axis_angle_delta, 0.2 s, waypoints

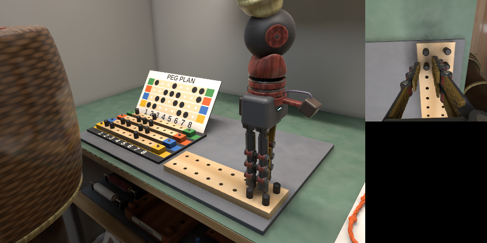R 272 -489 53, 0 0 -100, -97 26 0, 26. Camera -222 -579 386, 81 43 -39, 45 -89 -6

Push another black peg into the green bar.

position: 0.0 0.0 0.0; rotation: -0.46 0.58 -0.67 0.4; gripper: 0.0
